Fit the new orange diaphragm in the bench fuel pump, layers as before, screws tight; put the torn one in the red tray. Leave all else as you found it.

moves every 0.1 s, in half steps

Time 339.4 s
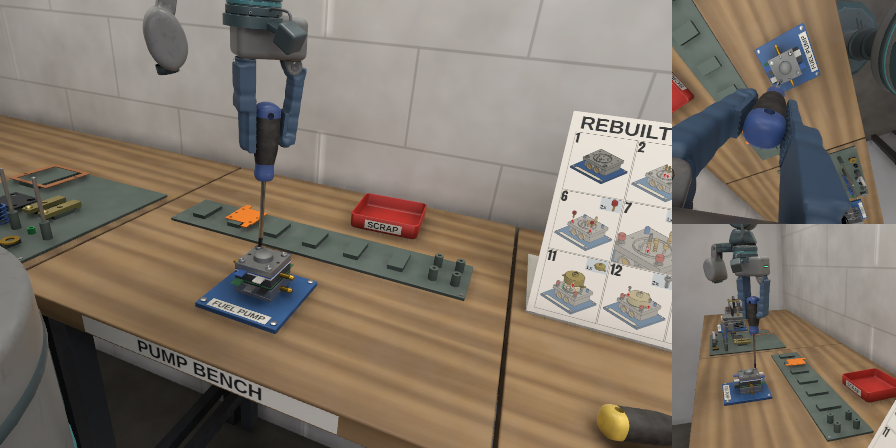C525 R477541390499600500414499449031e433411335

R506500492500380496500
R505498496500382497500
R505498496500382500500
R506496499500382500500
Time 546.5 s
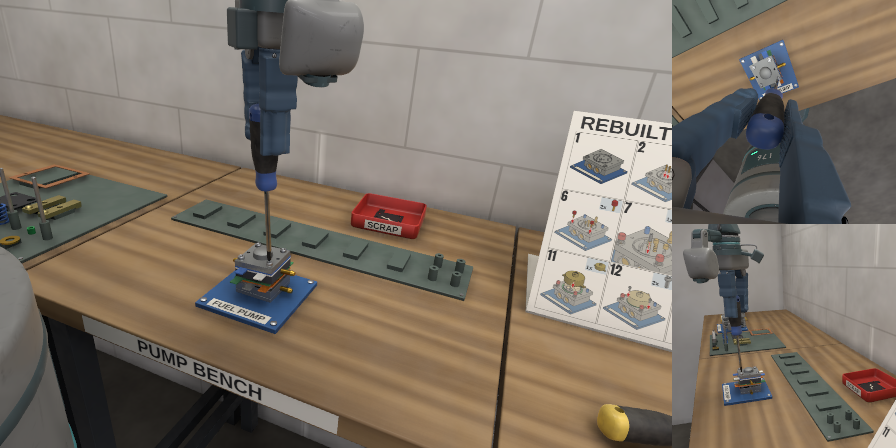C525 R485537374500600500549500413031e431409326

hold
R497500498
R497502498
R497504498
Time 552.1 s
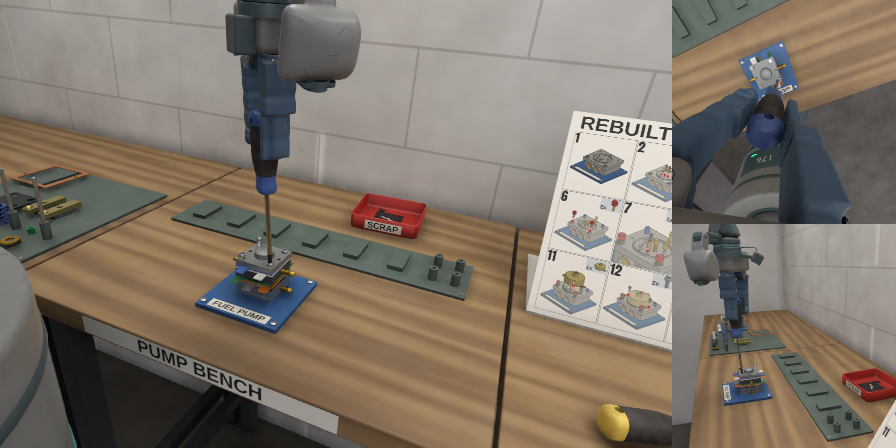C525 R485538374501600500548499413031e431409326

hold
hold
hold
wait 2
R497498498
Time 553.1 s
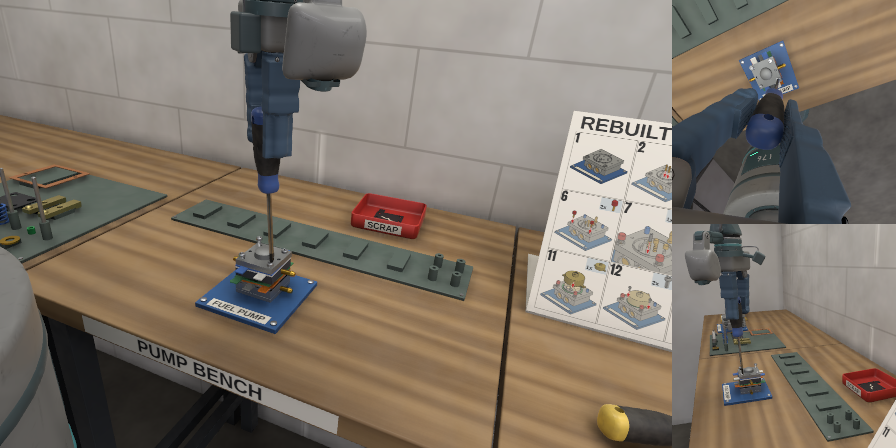C525 R486537374500600500548500413031e432409327

R522498515
R520502514
R515506511
R508508507
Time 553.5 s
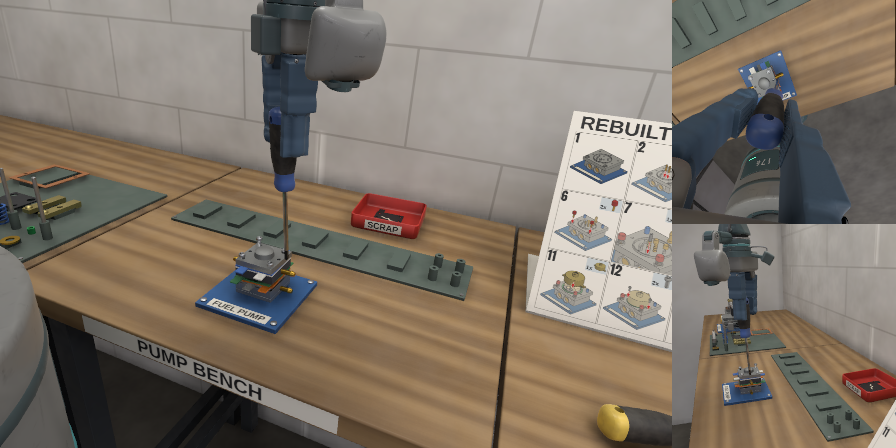C525 R490538377500600500549500413031e436411330

R502512504
R499508502
R498504499
R497500498
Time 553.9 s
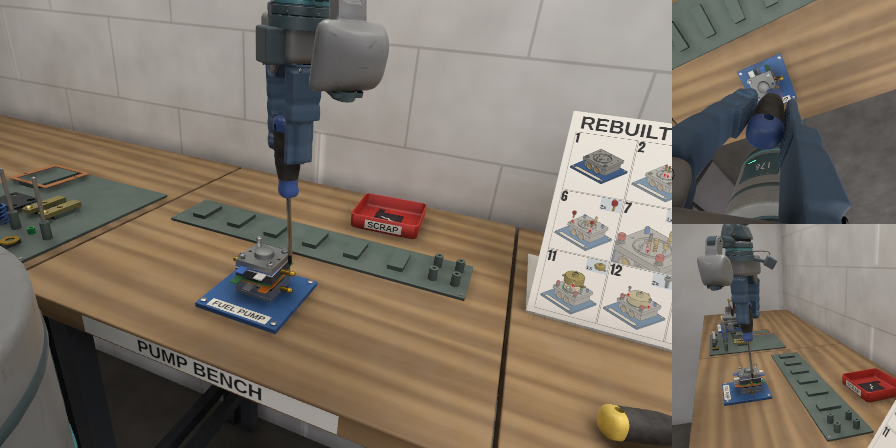C525 R492540378500600500549500413031e437411331

R497500498
hold
hold
hold
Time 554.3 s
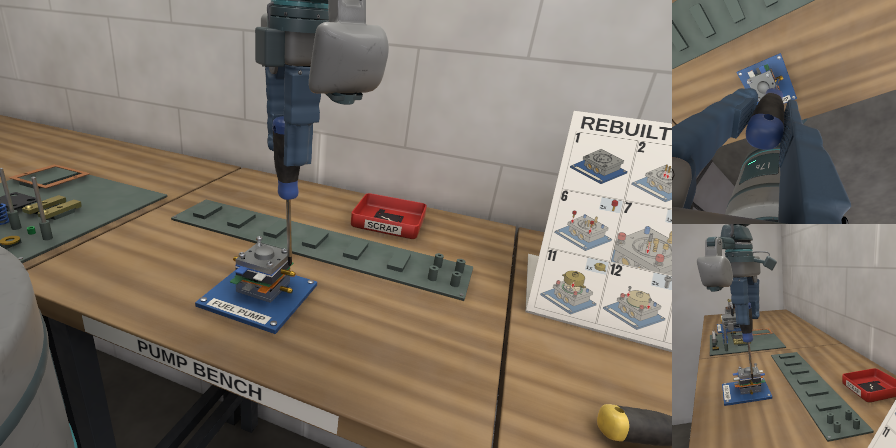C525 R491541378500600500549500413031e438411331

hold
hold
hold
R496496500
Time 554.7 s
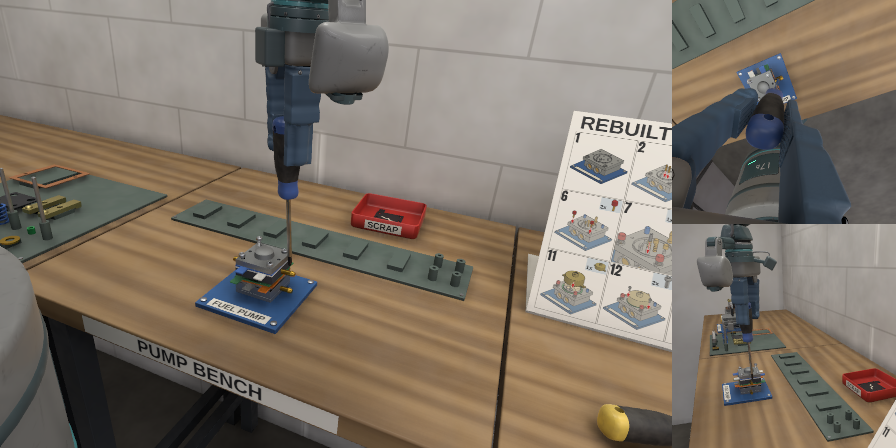C525 R491541378500600500549500413031e438411331

hold
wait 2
R497498498
R494498499
hold
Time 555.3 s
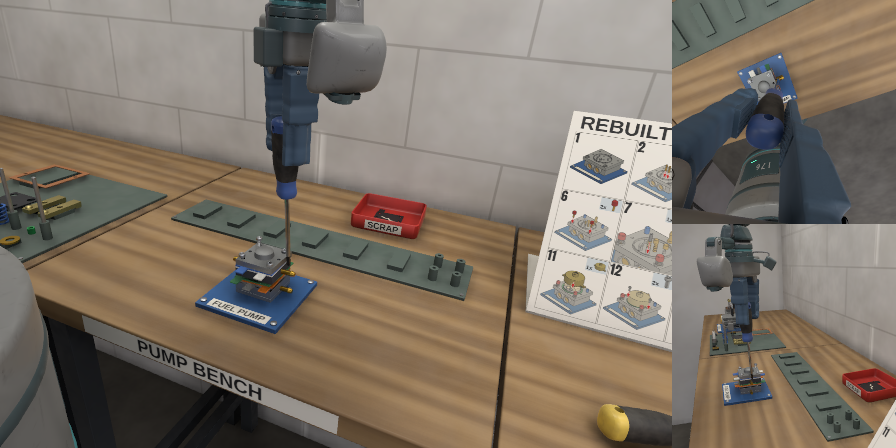C525 R491541378500600500549500413031e437411331

R493496501
R493496501
R493498501
R494498499
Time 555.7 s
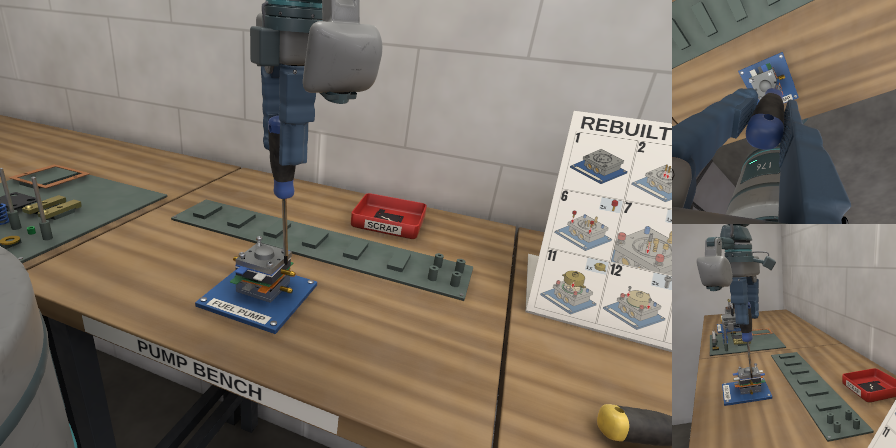C525 R490541378500600500549500413031e437411331

R494498499
hold
R496496500
R496496500
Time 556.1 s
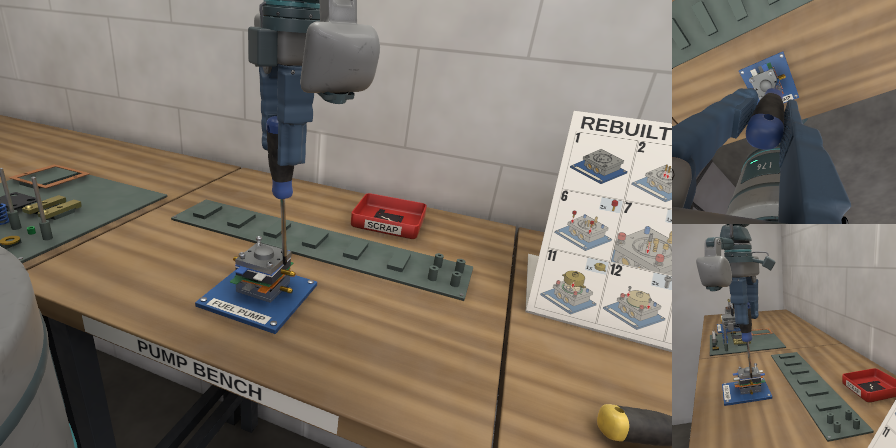C525 R490541378500600500549500413031e437411331

hold
R496498500
R494498499
hold
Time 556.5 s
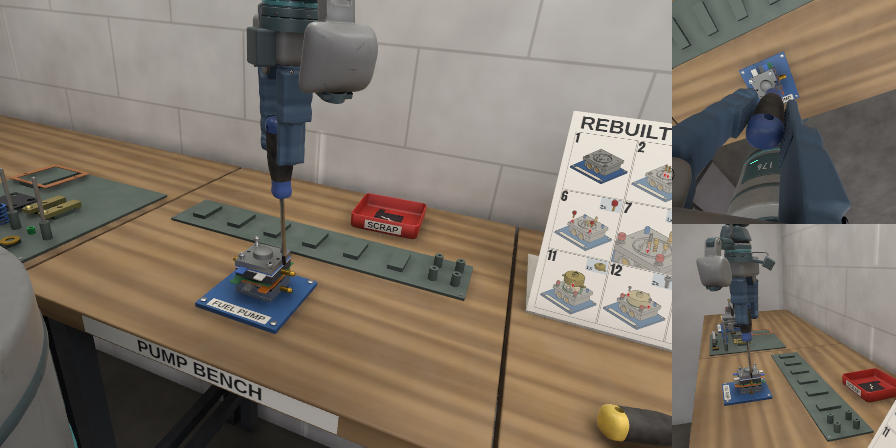C525 R489541379501600500549500413031e436411331

hold
R497498498501500503500
hold
hold
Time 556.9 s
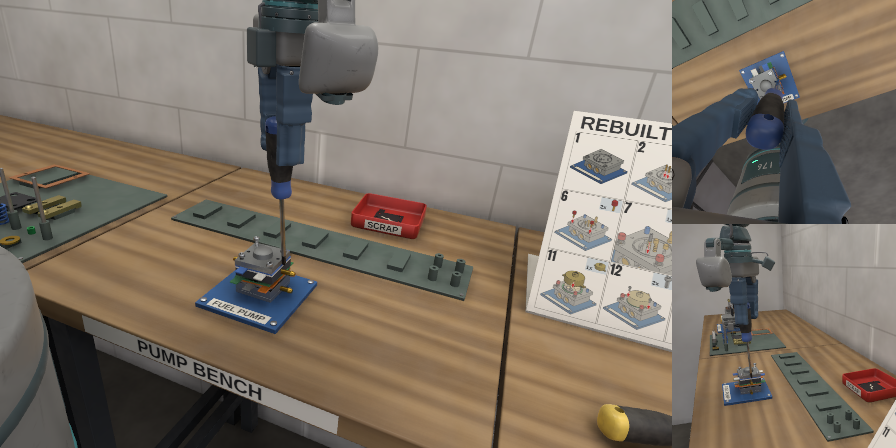C525 R489541378500600500548500413031e436411331

hold
hold
hold
hold
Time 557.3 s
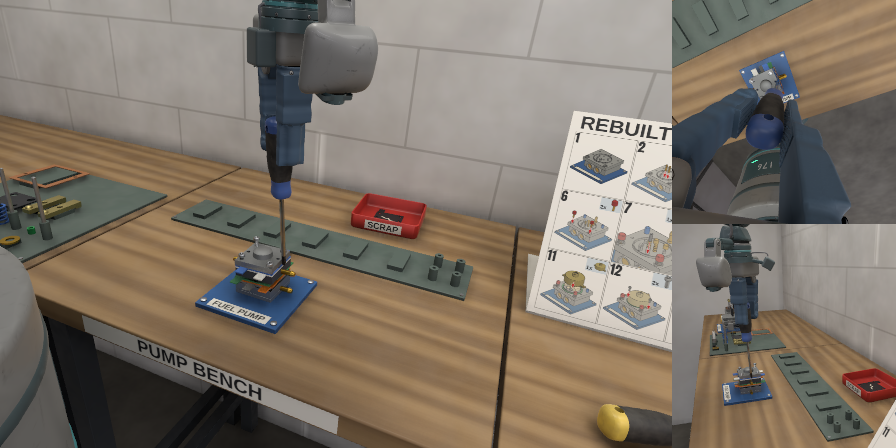C525 R489541378500600500548500413031e436411331

hold
hold
hold
hold
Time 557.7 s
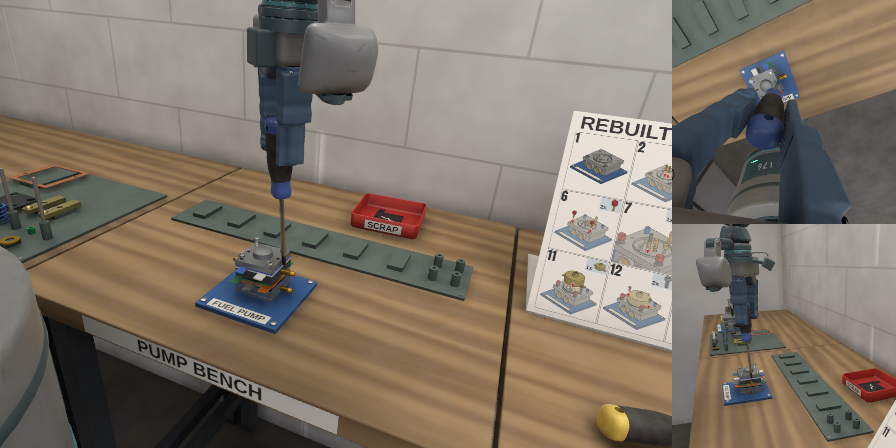C525 R489541378500600500548500413031e437411331

hold
hold
hold
hold
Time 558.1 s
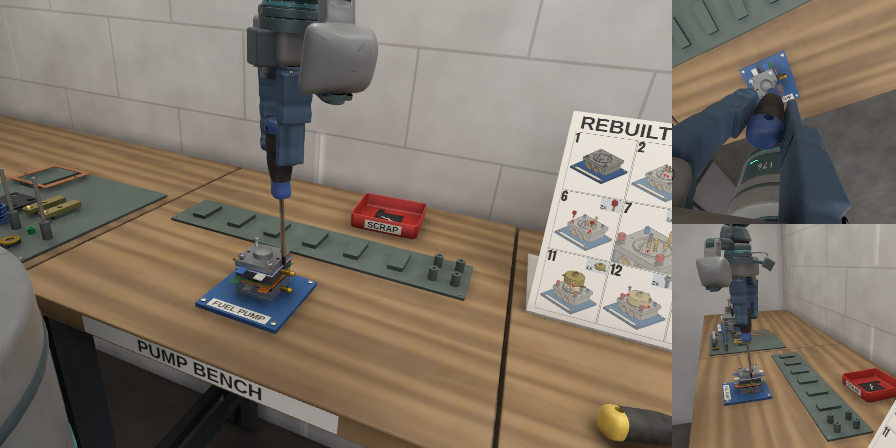C525 R489541378500600500548500413031e437411331

hold
hold
hold
hold
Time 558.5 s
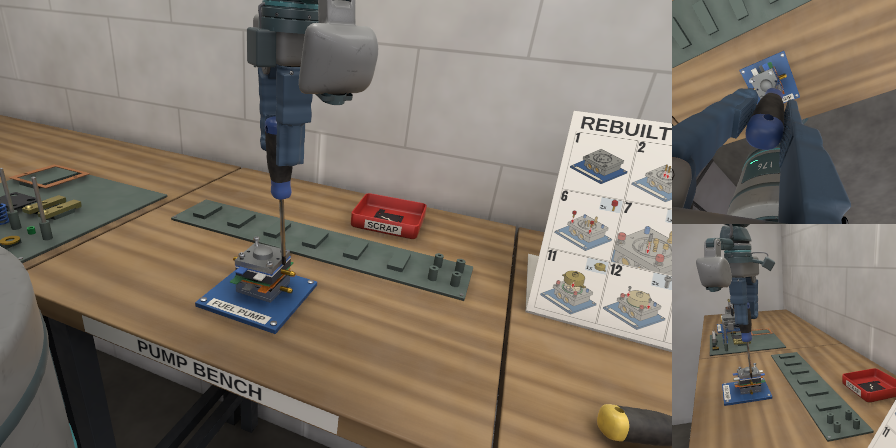C525 R489541378500600500548500413031e437411331

hold
hold
hold
hold
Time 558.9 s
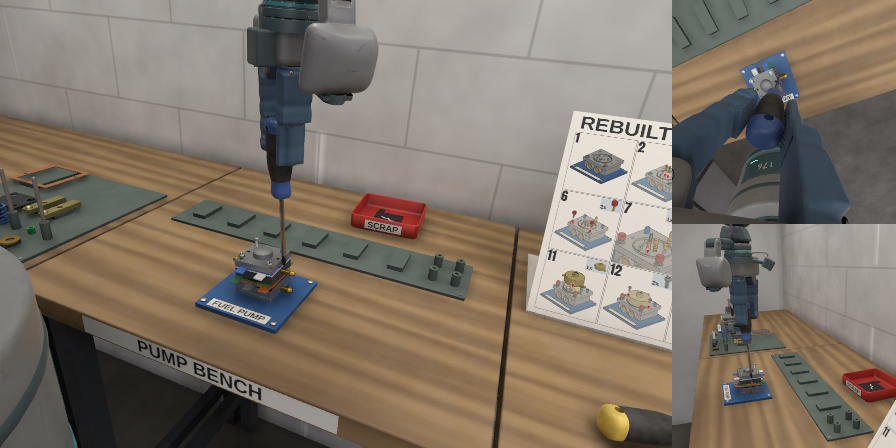C525 R489541378500600500548500413031e437411331

hold
hold
hold
hold
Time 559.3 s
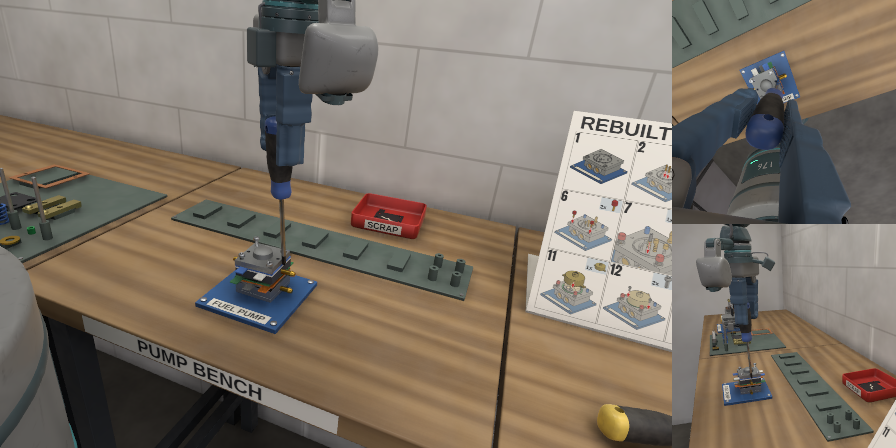C525 R489541378500600500548500413031e437411331

hold
hold
hold
hold
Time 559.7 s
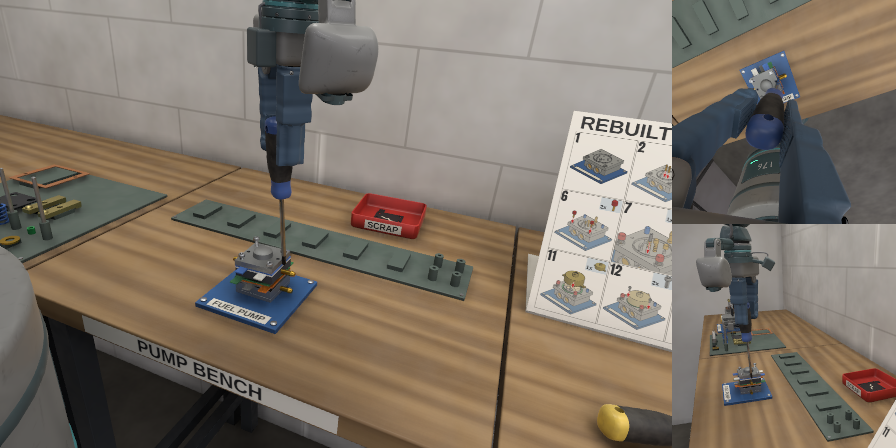C525 R489541378500600500548500413031e437411331

hold
hold
hold
hold
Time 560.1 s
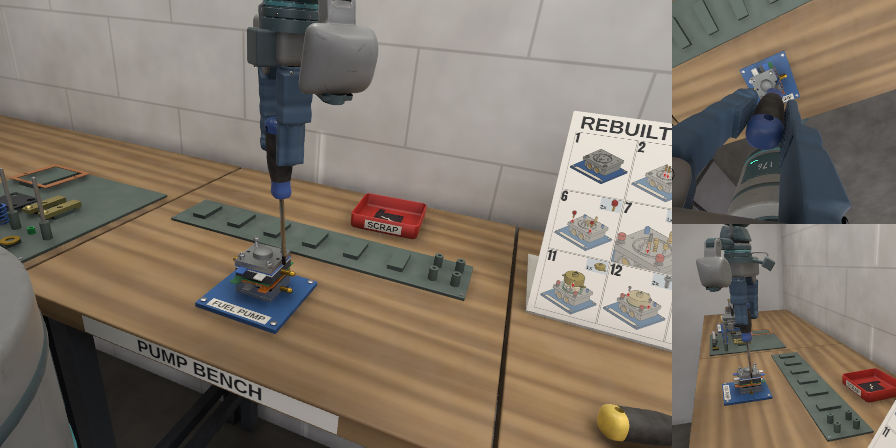C525 R489541378500600500548500413031e437411331

hold
hold
hold
hold
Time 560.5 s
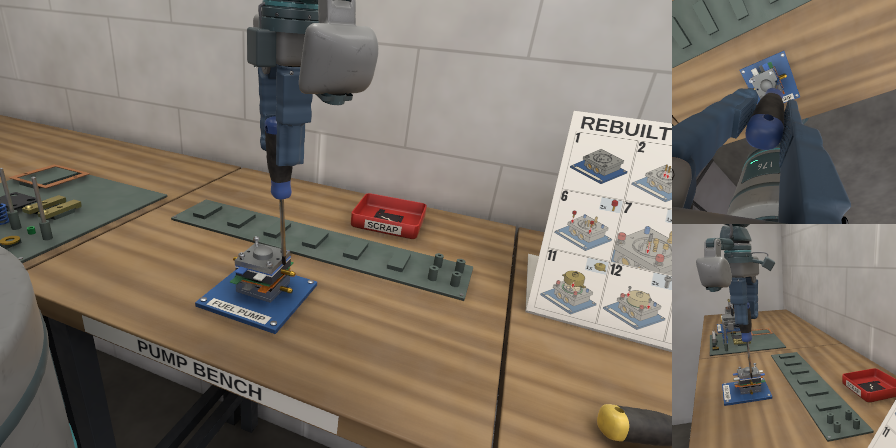C525 R489541378500600500548500413031e437411331

hold
hold
hold
hold
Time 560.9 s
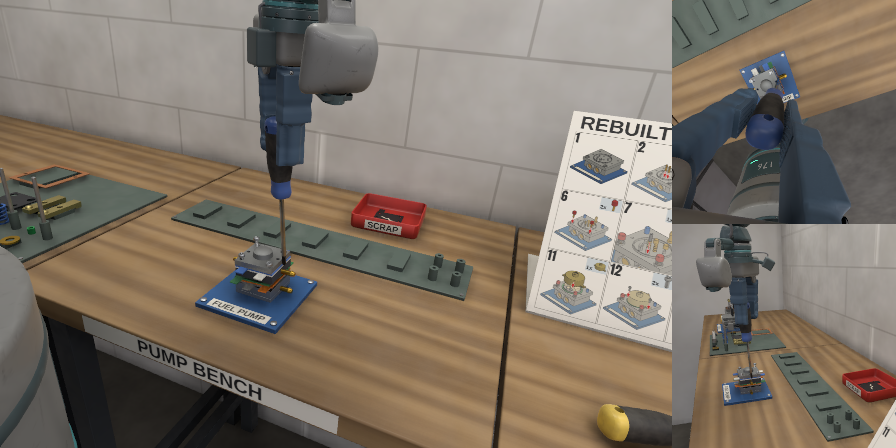C525 R489541378500600500549500413031e437411331

hold
hold
hold
hold
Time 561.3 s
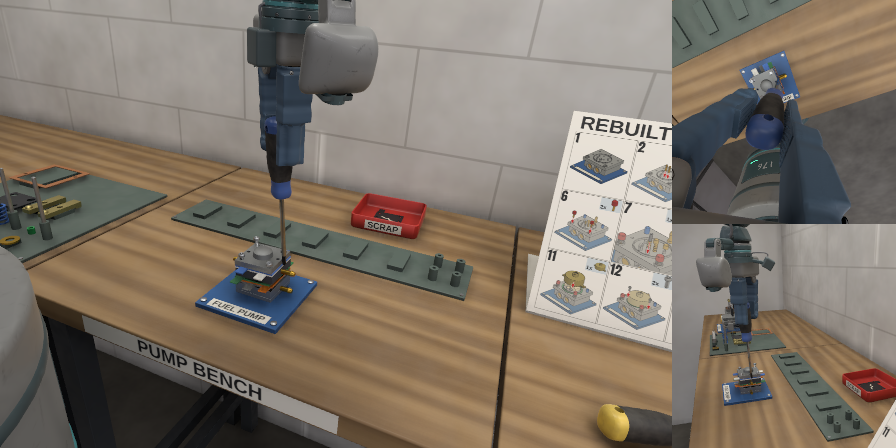C525 R489541378500600500548500413031e437411331

hold
hold
hold
hold
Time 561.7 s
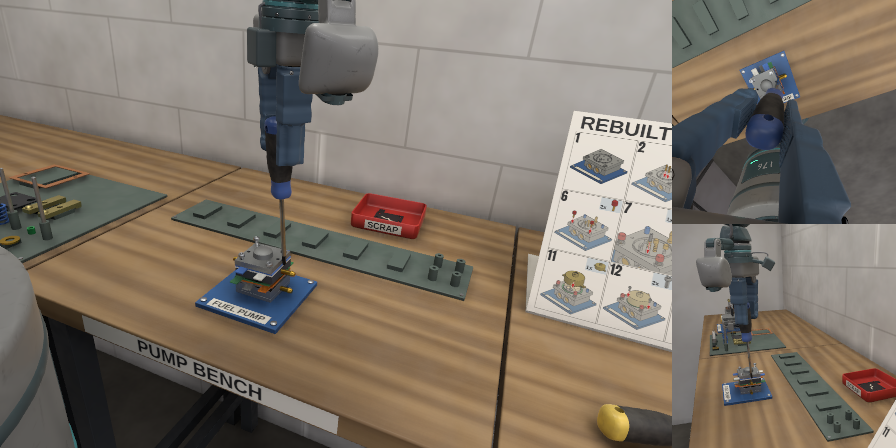C525 R489541378500600500548500413031e437411331

hold
hold
hold
hold
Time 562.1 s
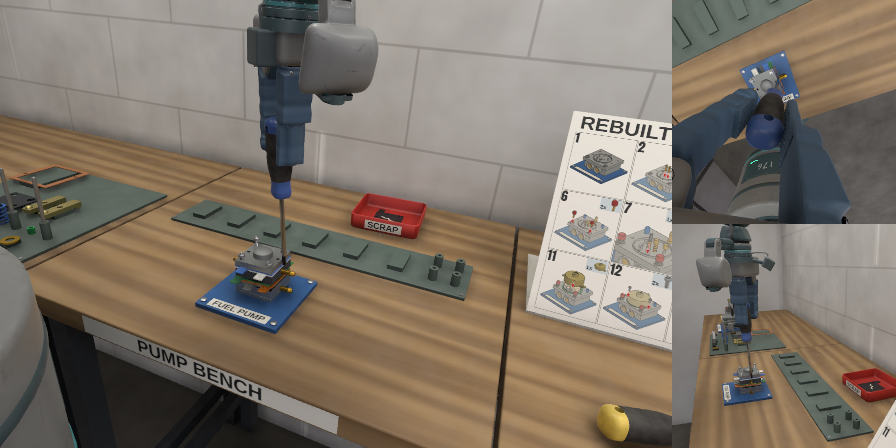C525 R489541378500600500548500413031e437411331

hold
hold
hold
hold
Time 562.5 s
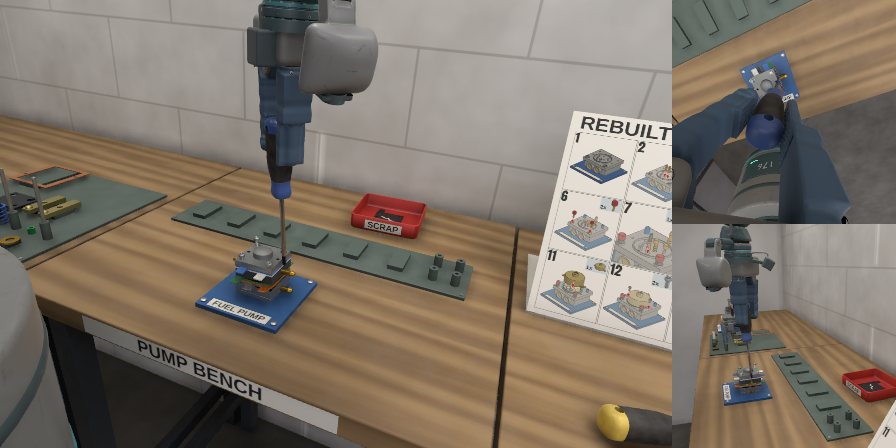C525 R489541378500600500548500413031e437411331

hold
hold
hold
hold
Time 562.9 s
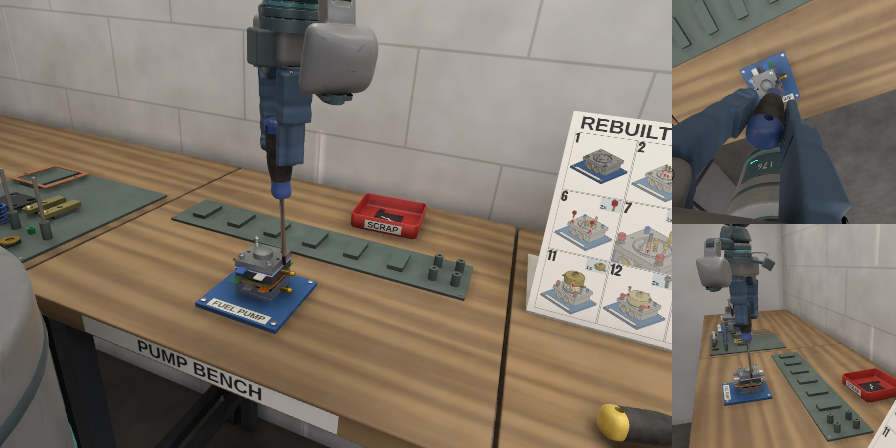C525 R489541378500600500548500413031e437411331

hold
hold
hold
hold
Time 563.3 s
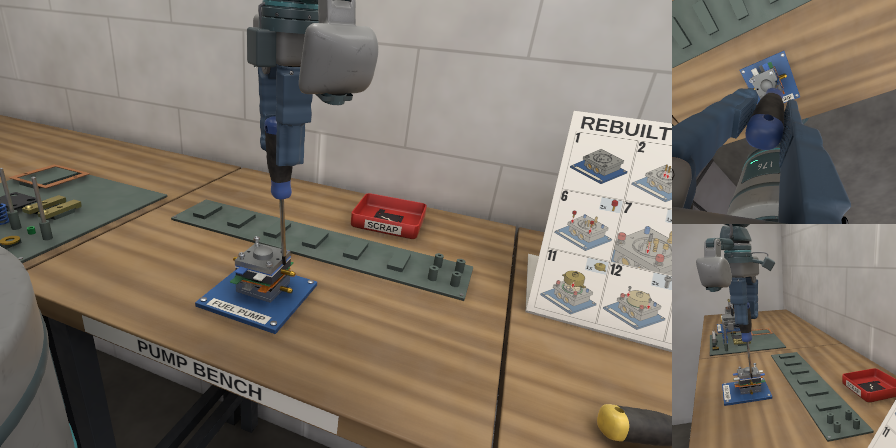C525 R489541378500600500548500413031e437411331

hold
hold
hold
hold
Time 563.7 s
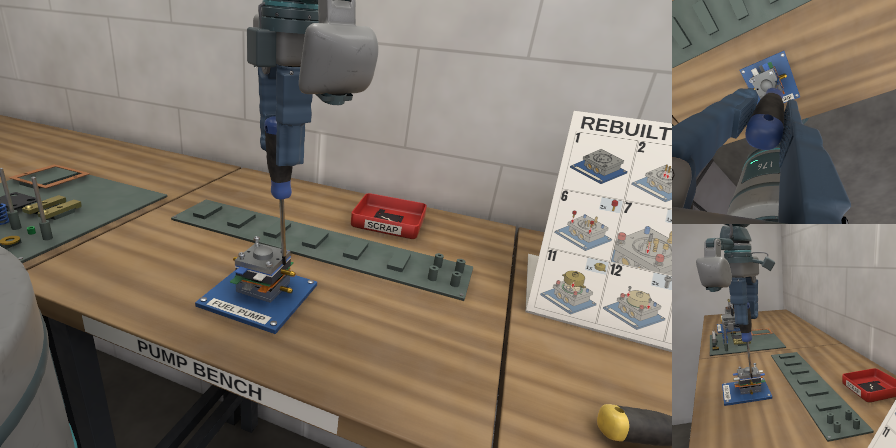C525 R489541378500600500548500413031e437411331

hold
hold
hold
hold
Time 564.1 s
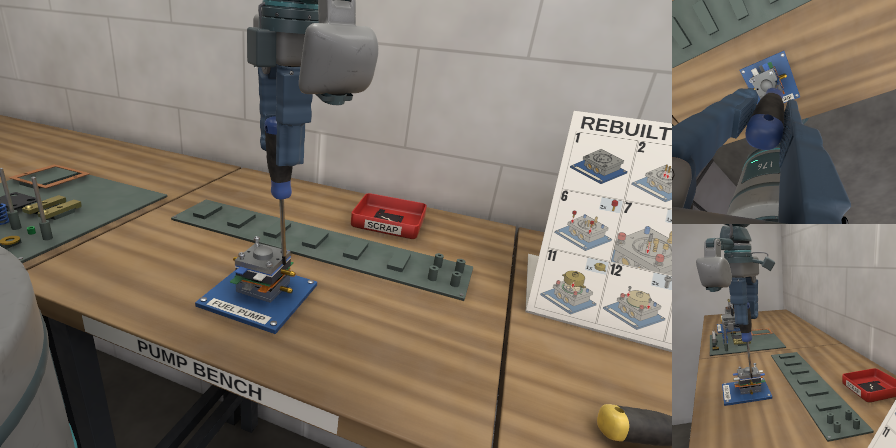C525 R489541378500600500548500413031e437411331

hold
hold
hold
hold
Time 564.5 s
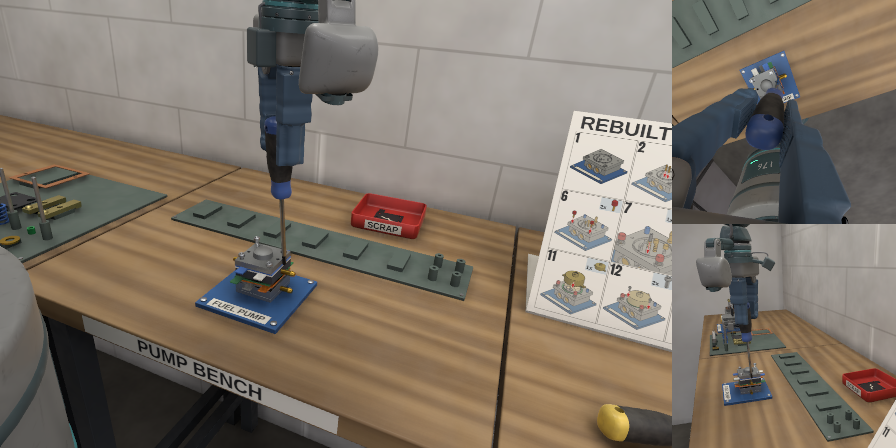C525 R489541378500600500548500413031e437411331

hold
hold
hold
hold
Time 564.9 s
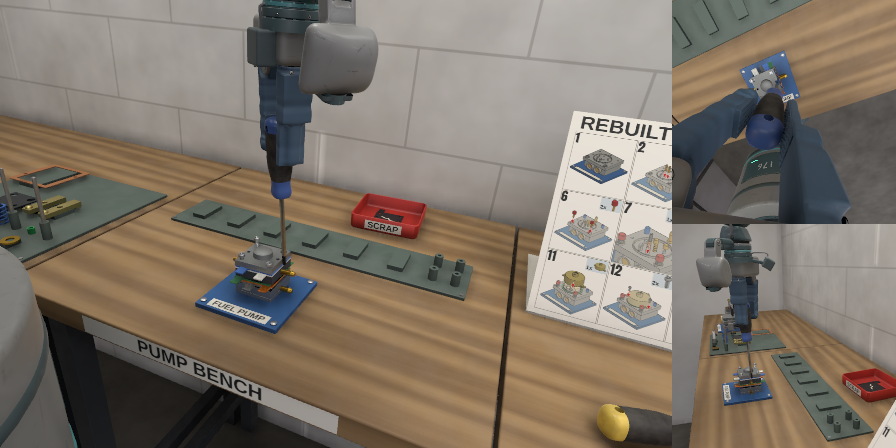C525 R489541378500600500548500413031e437411331

hold
hold
hold
hold
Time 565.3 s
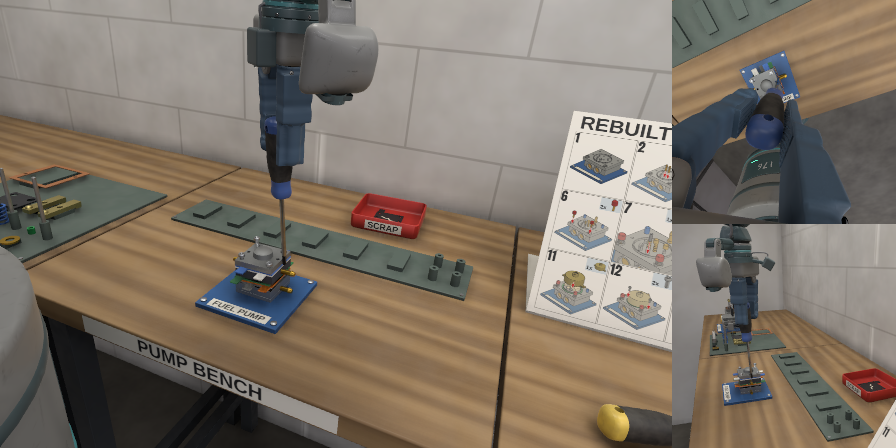C525 R489541378500600500548500413031e437411331

hold
hold
hold
hold
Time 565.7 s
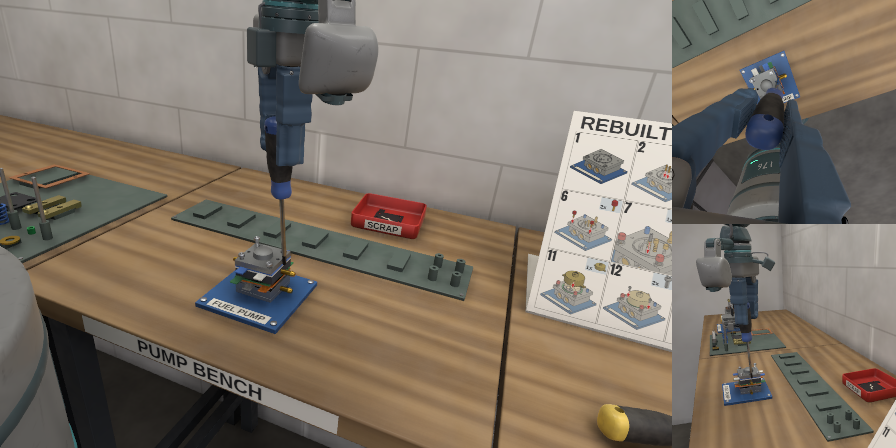C525 R489541378500600500548500413031e437411331

hold
hold
hold
hold
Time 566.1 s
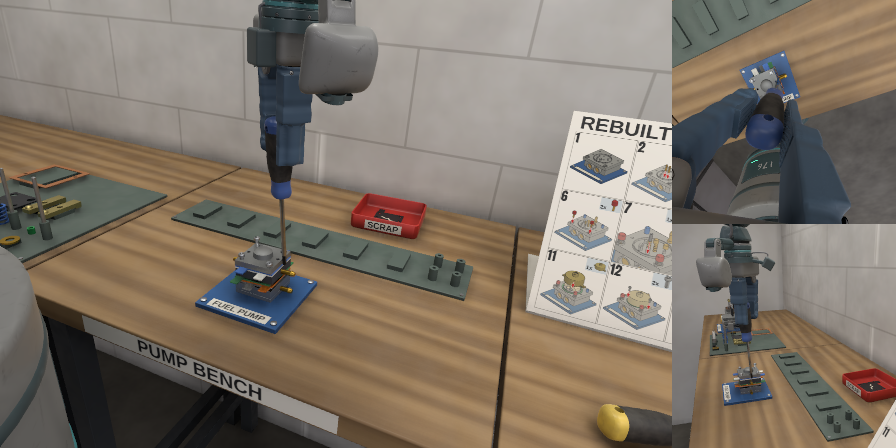C525 R489541378500600500548500413031e437411331

hold
hold
hold
hold
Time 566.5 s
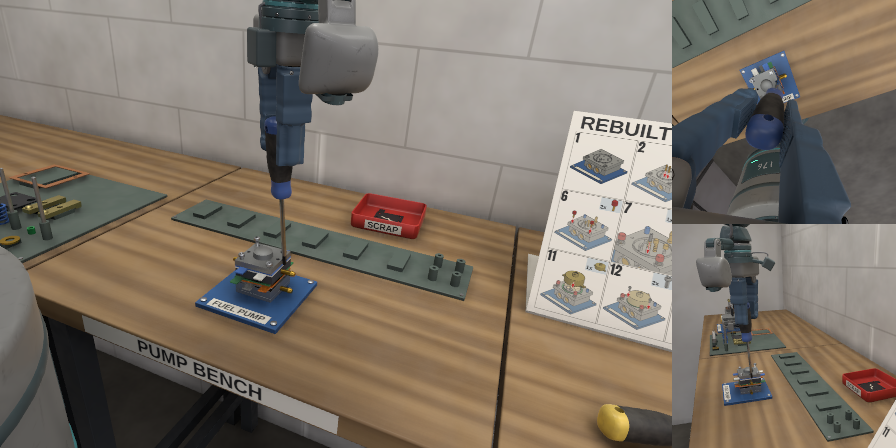C525 R489541378500600500549500413031e437411331

hold
hold
hold
hold
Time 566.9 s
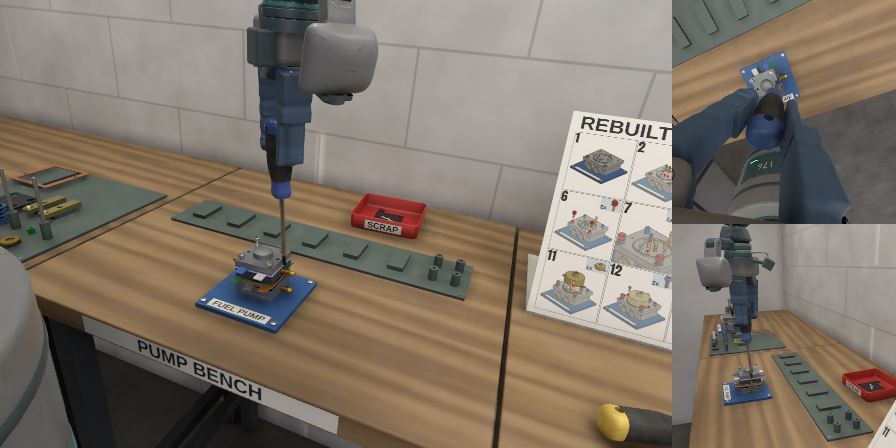C525 R489541378500600500549500413031e437411331

hold
hold
hold
hold
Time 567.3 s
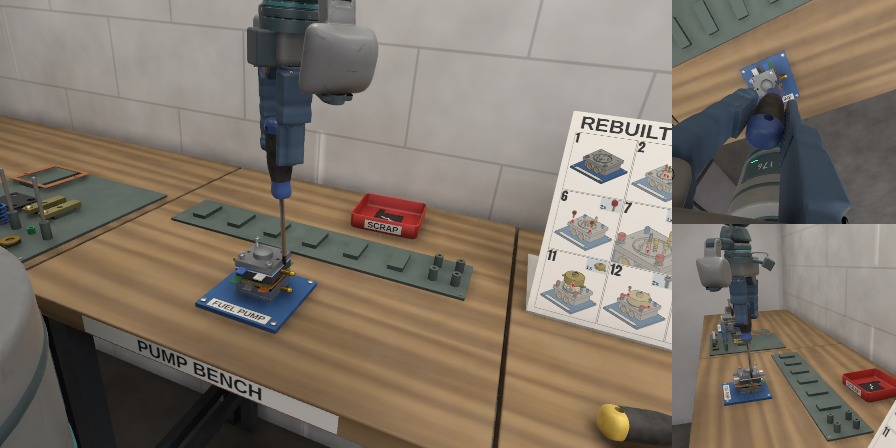C525 R489541378500600500548500413031e437411331

hold
hold
hold
hold
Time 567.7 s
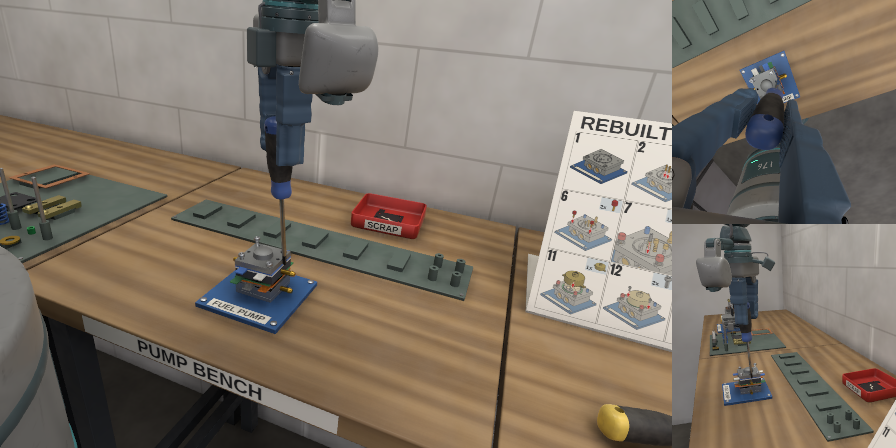C525 R489541378500600500548500413031e437411331

hold
hold
hold
hold
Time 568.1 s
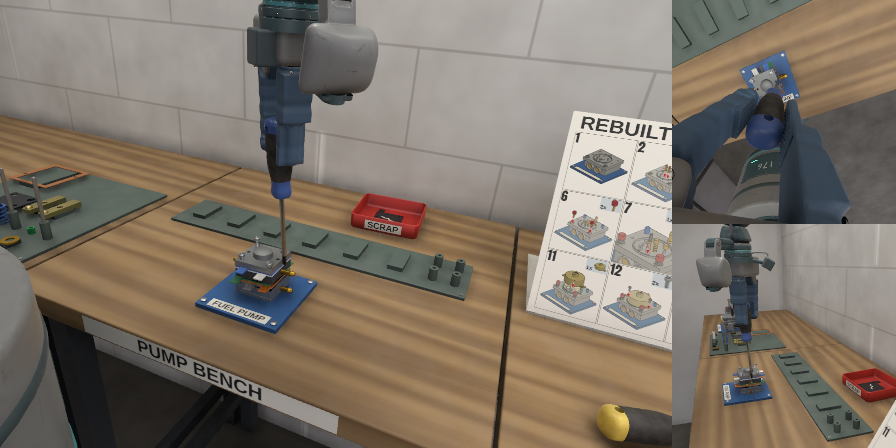C525 R489541378500600500548500413031e437411331

hold
hold
hold
hold
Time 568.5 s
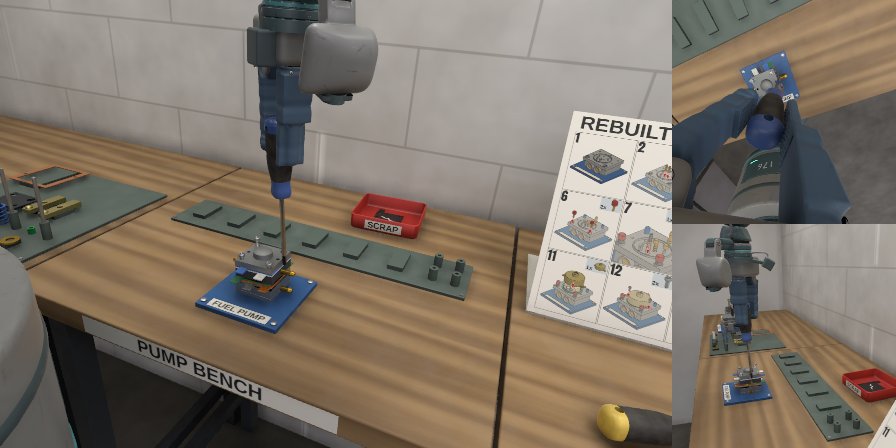C525 R489541378500600500549500413031e437411331

hold
hold
hold
hold
